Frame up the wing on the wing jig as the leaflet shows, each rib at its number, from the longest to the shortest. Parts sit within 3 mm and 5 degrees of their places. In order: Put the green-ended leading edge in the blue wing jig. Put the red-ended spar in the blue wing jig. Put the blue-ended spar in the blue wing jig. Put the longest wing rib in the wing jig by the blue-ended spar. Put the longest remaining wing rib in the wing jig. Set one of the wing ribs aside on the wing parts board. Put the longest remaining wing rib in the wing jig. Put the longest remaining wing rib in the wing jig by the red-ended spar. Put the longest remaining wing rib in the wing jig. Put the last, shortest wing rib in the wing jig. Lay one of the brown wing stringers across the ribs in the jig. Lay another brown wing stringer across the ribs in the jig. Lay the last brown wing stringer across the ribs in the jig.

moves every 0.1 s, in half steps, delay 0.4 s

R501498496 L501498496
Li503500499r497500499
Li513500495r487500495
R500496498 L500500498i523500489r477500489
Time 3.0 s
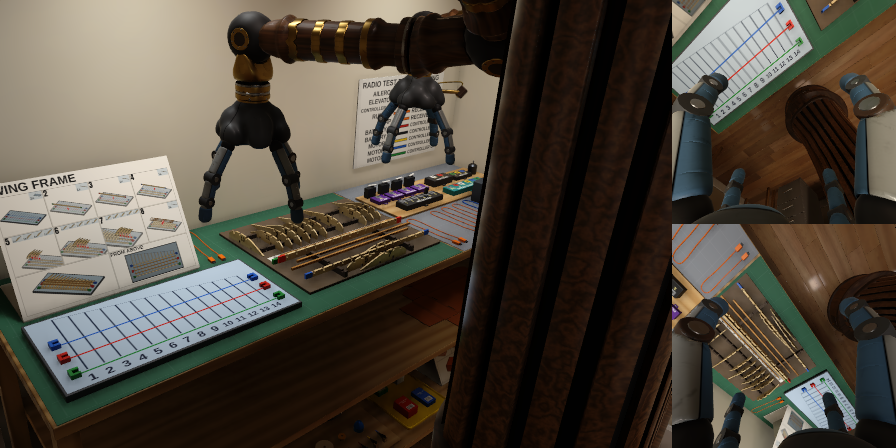C524 R550595601500600500437500422195t500390679i609500679m500609679r391500679e636500548 L465594500500600500563500578195t500610679i610500679m500390679r390500679e555513449

Li529500483r471500483
Li523500484r477500484
hold
Li507500494r493500494
hold
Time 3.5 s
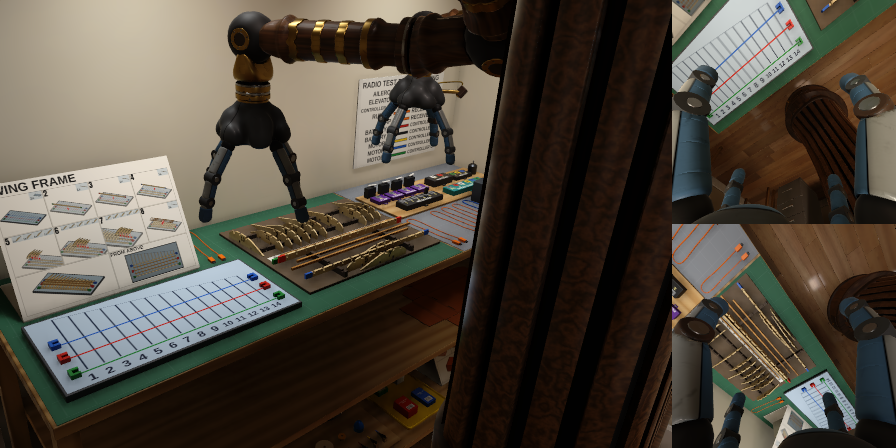C524 R550595601500600500437500422195t500390679i609500679m500609679r391500679e636500548 L465594500500600500563500578195t500610679i631500669m500390679r369500669e555513449

hold
R502498498509500502500
R503500497522500505500
R505500493530500508500
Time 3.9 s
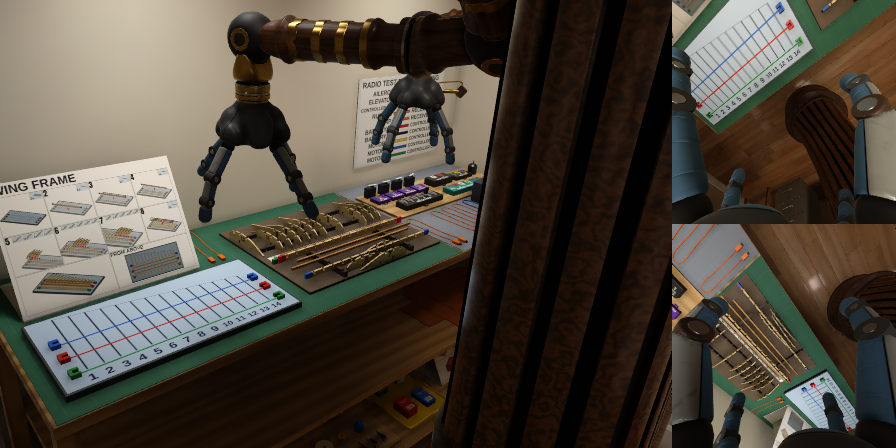C524 R550595601500600500437500422195t500390679i609500679m500609679r391500679e636500548 L465594500500600500563500578195t500610679i646500658m500390679r354500658e555513449

R505498493537500508500e538508459
R503498493539500508500e535486474
R501498496538500506500e530472489
R501500496536500506500e525472494
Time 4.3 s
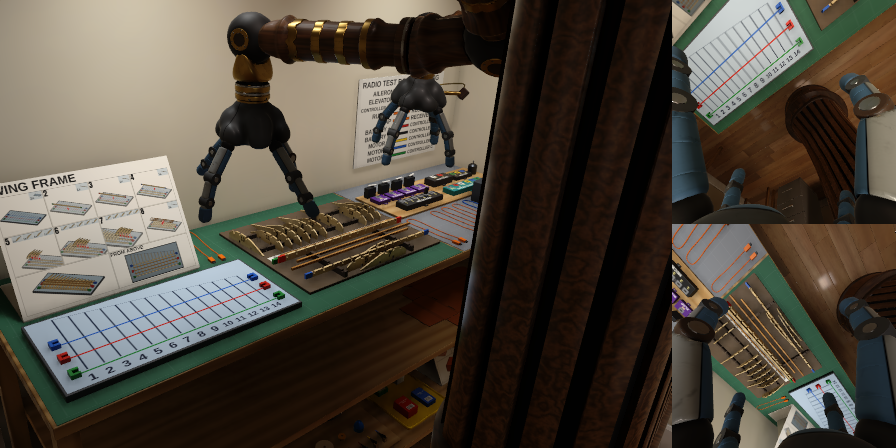C524 R550596602497599513437508423195t500390679i609500679m500609679r391500679e641502542 L465594500500600500563500578195t500610679i646500657m500390679r354500657e555513449

R501502494536500506500e521480493
R503500495538500506500e516488490
R505498495538500506500e510496492
R503498495528500504500e505500495
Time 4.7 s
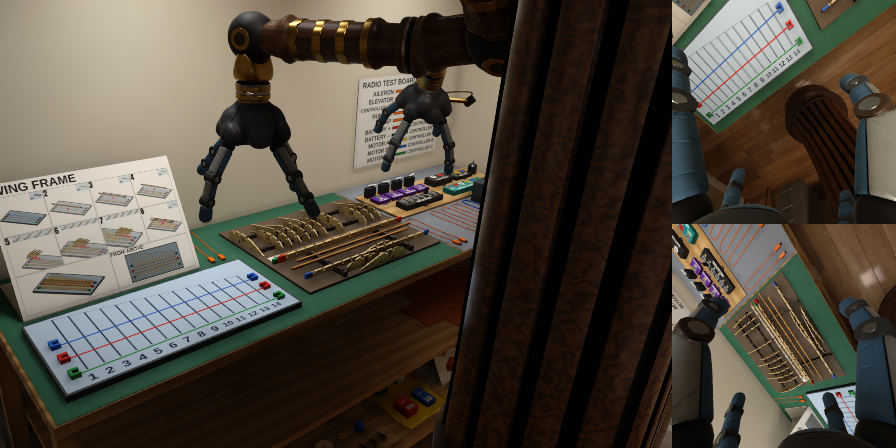C524 R550595602492591541436527428195t500390679i609500679m500609679r391500679e648498539 L465594500500600500563500578195t500610679i646500657m500390679r354500657e555513449

hold
hold
hold
hold
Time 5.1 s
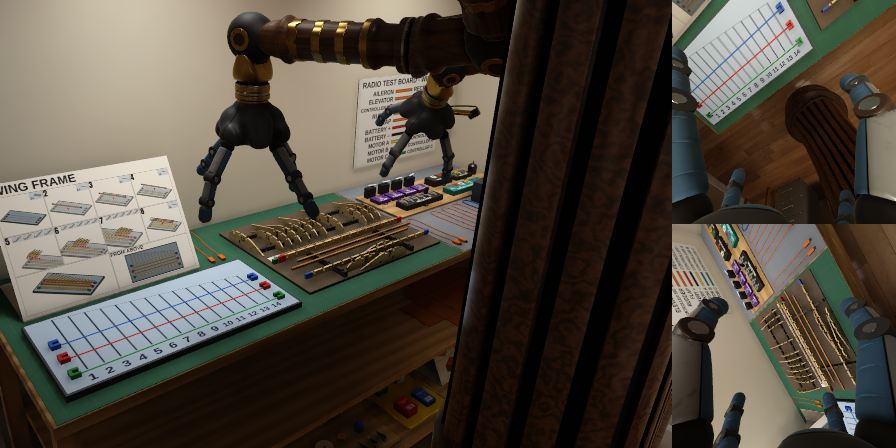C524 R551595603488577562434541437195t500390679i609500679m500609679r391500679e651497537 L465594500500600500563500578195t500610679i646500657m500390679r354500657e555513449

hold
R501496496
R503494493
hold
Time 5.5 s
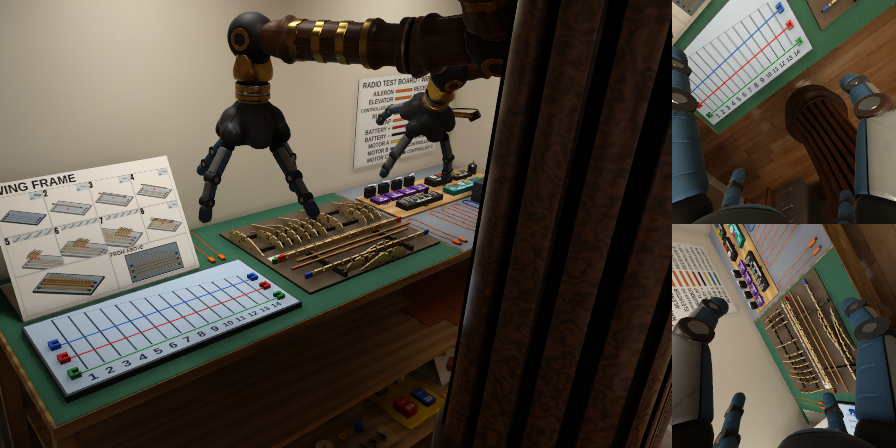C524 R551595603488577563434542437195t500390679i609500679m500609679r391500679e650497537 L465594500500600500563500578195t500610679i646500657m500390679r354500657e555513449

hold
R499498496
hold
hold
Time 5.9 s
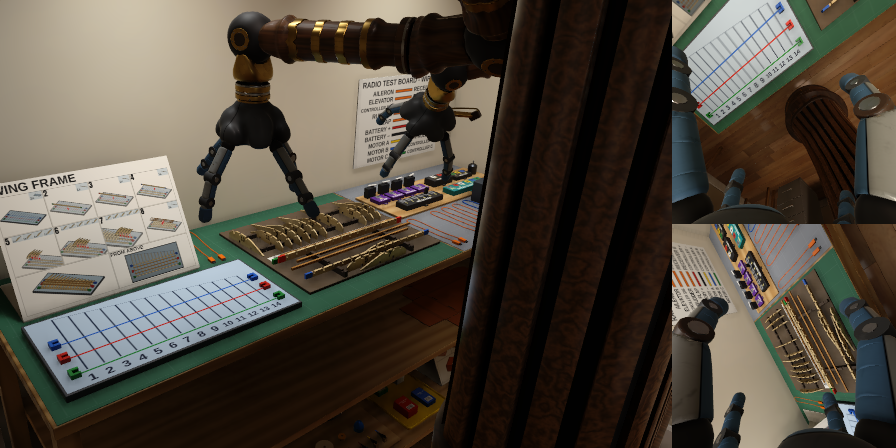C524 R551595603488577563434542437195t500390679i609500679m500609679r391500679e651496536 L465594500500600500563500578195t500610679i646500657m500390679r354500657e555513449

L500496498
L498494500500502502500
L493492504502504502500
L489490506502504502500
L486486511503506503500e488508503
L483484516503508505500e486512501
L480480519503510505500e484510503
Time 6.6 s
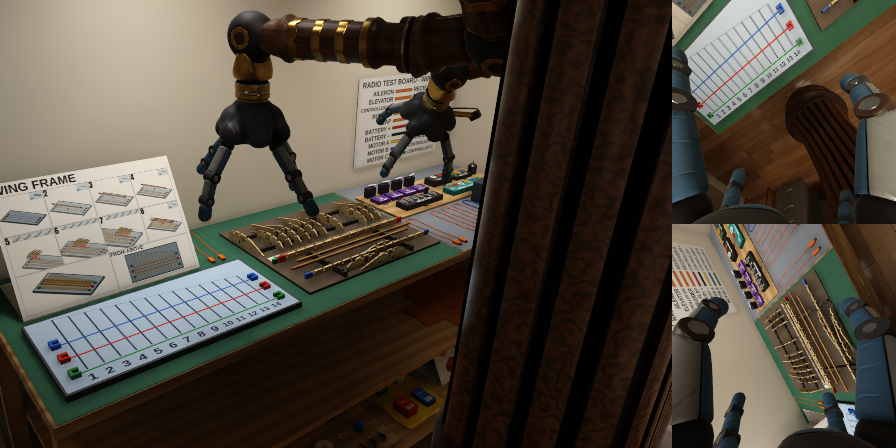C524 R551595602488577563434542437195t500390679i609500679m500609679r391500679e651496536 L464594501499600500564501577195t500610679i646500657m500390679r354500657e554513449

L478476523503512505500e482510504
L477474526504514507500e480512504
L475472528504516507500e478512503
L473468528502518510500e476514503
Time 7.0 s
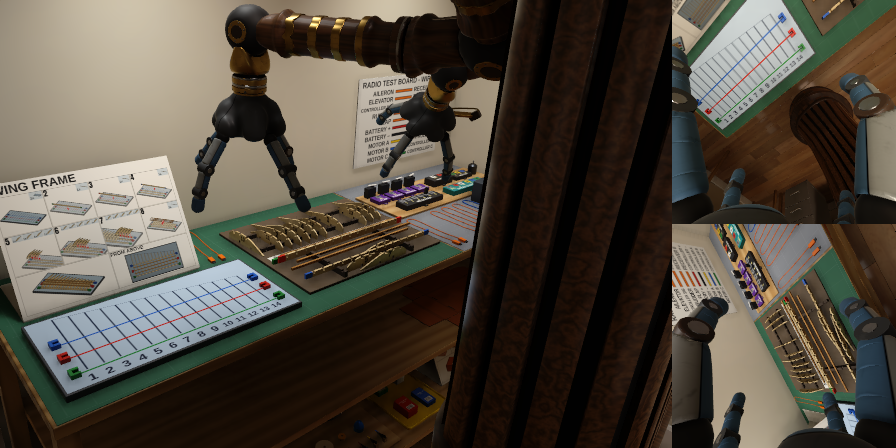C524 R551595603488577563434542437195t500390679i609500679m500609679r391500679e651497537 L461591504497600502568501574195t500610679i646500657m500390679r354500657e552515450

L472466531502518510500e474516504
L474466532502520510500e472518502
L477464534503522512500e471516500
L478464531503524512500e471518498
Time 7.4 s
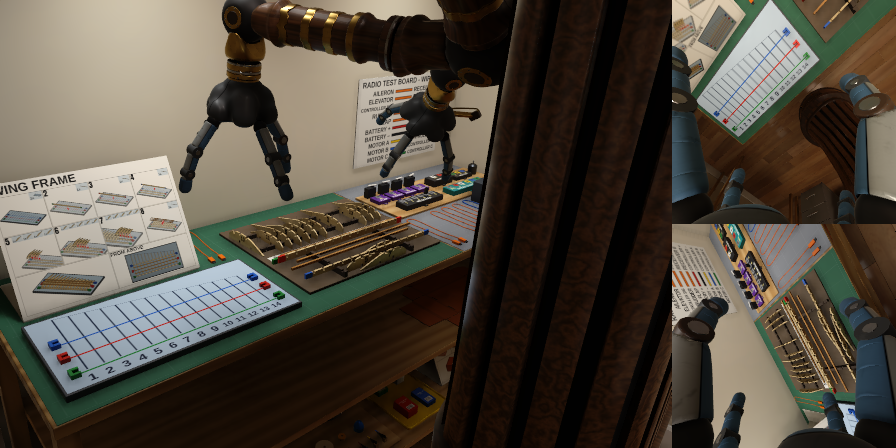C524 R551595603488577563434542437195t500390679i609500679m500609679r391500679e651496536 L455585511492600504576504565195t500610679i646500657m500390679r354500657e547517450

L480464531501526512500e469520499
L480464531499528513500e467520499
L486466532497528513500e465520498
L490470531495530515500e464522494
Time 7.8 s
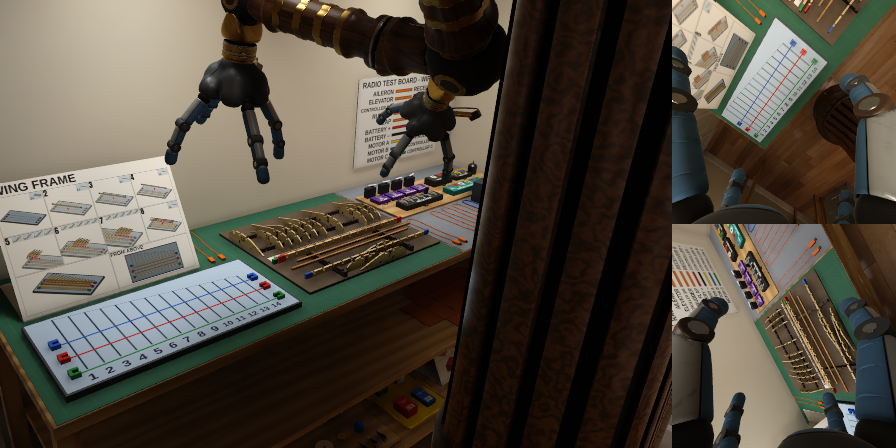C524 R551595603488577563434542437195t500390679i609500679m500609679r391500679e651496536 L449577519484599507585510552195t500610679i646500657m500390679r354500657e541521450

L494472530495532515500e466522493
L497476525493532514500e465522491
L502482520491532514500e463524490
L508486519489534515500e464524487
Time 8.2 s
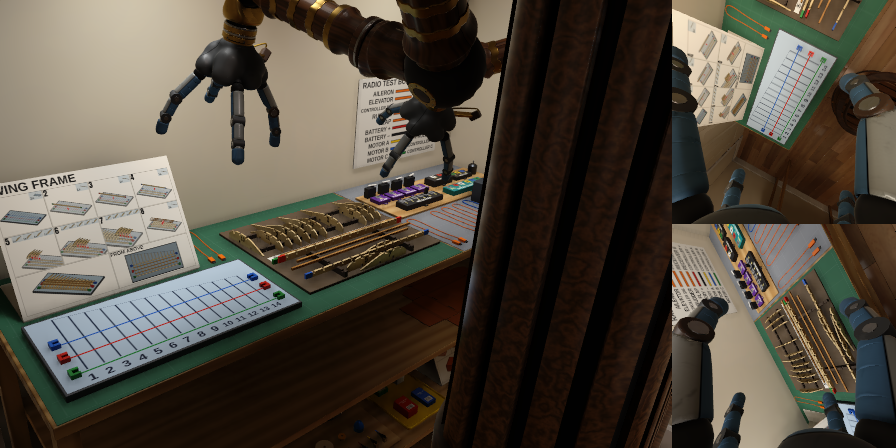C524 R551595603488577563434542437195t500390679i609500679m500609679r391500679e651496536 L445570527476597508592520533195t500610679i646500657m500390679r354500657e533526449

L512492516487536515500e464524487
L513500513485534514500e462522486
L515508511485534514500e462522484
L514516507484534512500e461522482
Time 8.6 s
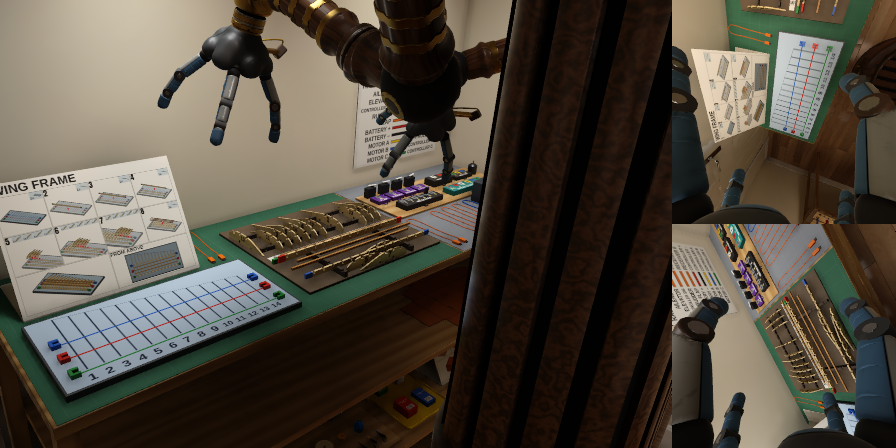C524 R551595602488577563434542437195t500390679i609500679m500609679r391500679e651496536 L445565533468594508595532507195t500610679i646500657m500390679r354500657e526532447

L513526503484532510500e459522482
L508534500483530508500e457522483
L505542495485530505500e455520481
L502552491484528501500e453520480
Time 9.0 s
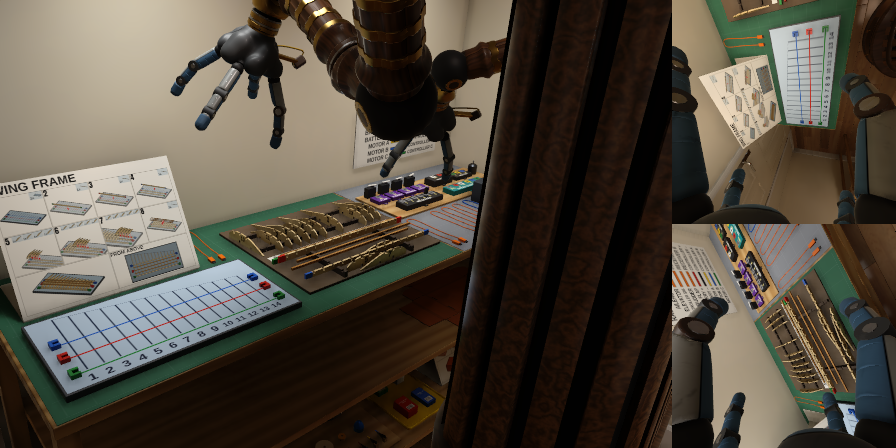C524 R551595603488577563434542437195t500390679i609500679m500609679r391500679e651496536 L448566537459591506588541477195t500610679i646500657m500390679r354500657e517537442

L499558486485524499500e454518479
L498564482485522497500e456516479
L499566478487522495500e458514478
L498568472486518493500e462514476
